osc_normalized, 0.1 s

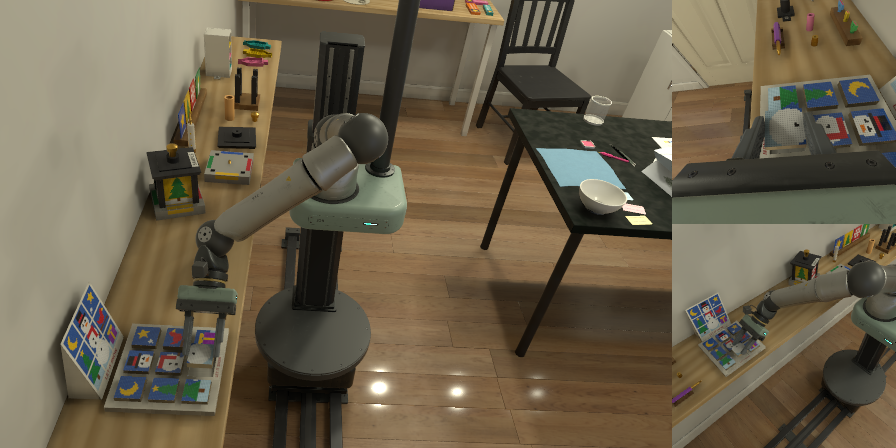R 645 -255 899, 81 -1 -59, -2 -100 0, 46. Base. Camera 1343 -91 1799, -78 7 -63, 1 100 10

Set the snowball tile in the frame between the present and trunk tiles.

[0.000, -0.003, -0.004, 0.000, 0.000, 0.000, 0.37, 0.000, 0.000, 0.000]
